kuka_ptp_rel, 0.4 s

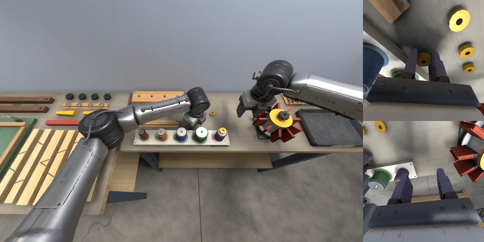R joints 102 51 -105 106 -84 83 -125, 510 -259 1014, 0 0 -100, 0 -100 0, 50. L joints 74 6 -86 80 74 -89 118, 527 -59 893, 0 0 -100, 71 -70 0, 26. Torso joints 399. Base. Head 0 61. Camera 225 0 1450, 49 0 -87, 0 -100 0

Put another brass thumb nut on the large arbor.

R: PTP_REL {A1 -1.38, A2 -2.16, A3 -0.19, A4 -1.87, A5 -0.69, A6 -1.18, A7 10.90}
L: PTP_REL {A1 4.37, A2 8.03, A3 3.47, A4 13.31, A5 5.24, A6 -6.16, A7 8.74}
L: GRIP(19.5)
SET_torso({t1 -1.2})
